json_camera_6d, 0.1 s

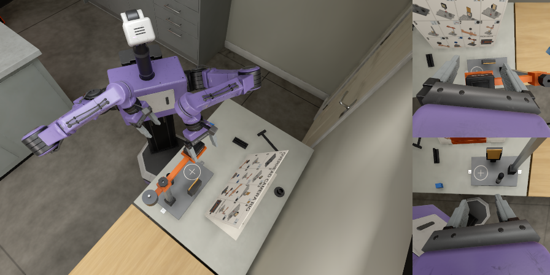R -229 -38 946, 38 59 71, -42 79 -44, 60. L -6 52 875, 26 75 61, -76 54 -35, 94. Base. Camera 1166, 5 -47 -88
{"right": {"position": [-0.229, -0.038, 0.946], "rotation": [0.823, 0.129, -0.553, -0.420, 0.794, -0.439], "gripper": 0.060}, "left": {"position": [-0.006, 0.052, 0.875], "rotation": [0.591, 0.373, -0.716, -0.764, 0.544, -0.347], "gripper": 0.094}, "base": [0.000, 0.000, 0.000]}

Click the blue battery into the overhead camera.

{"right": {"position": [-0.197, -0.041, 0.988], "rotation": [0.871, -0.024, -0.491, -0.231, 0.862, -0.451], "gripper": 0.060}, "left": {"position": [0.041, 0.090, 0.870], "rotation": [0.456, 0.434, -0.777, -0.868, 0.409, -0.282], "gripper": 0.094}, "base": [0.000, 0.000, 0.000]}
